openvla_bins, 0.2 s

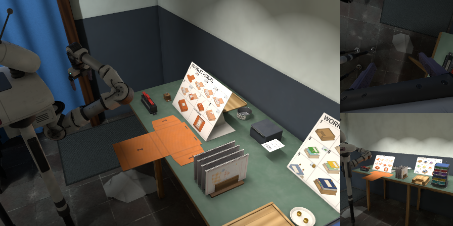R -492 -169 1595, -6 67 74, 62 -56 55, 104. Base. Camera 1808, -6 -82 -57

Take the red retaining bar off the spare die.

147 125 129 146 154 168 241 128 128 128
